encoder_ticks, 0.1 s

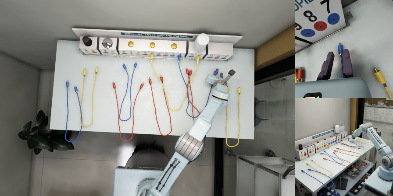R joints 23 55 -15 71 74 23 95, 753 -359 45, 74 -20 -65, -27 -96 -1, 25. Torso joints 538. Base. Camera 494 35 1264, 9 1 -100, 5 -100 0
2305,2670,1882,2859,2891,2313,3125,25,538,0,0,2048

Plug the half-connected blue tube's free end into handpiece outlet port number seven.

2300,2702,1883,2829,2903,2295,3131,25,538,0,0,2048
